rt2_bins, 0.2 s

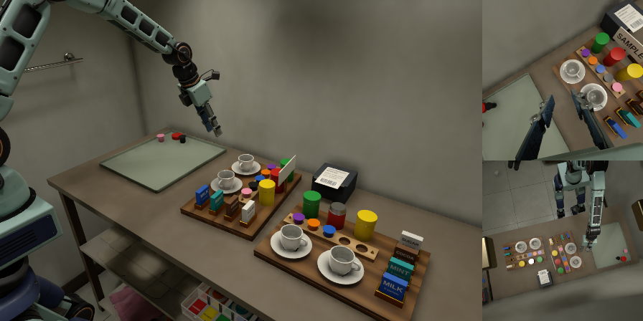R 661 -66 985, 36 -12 -93, -29 -96 1, 42. Base. Camera -111 -747 1424, 71 51 -49, 58 -81 -1

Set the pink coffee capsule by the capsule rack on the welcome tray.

0 136 164 128 128 123 142 178 128 128 128
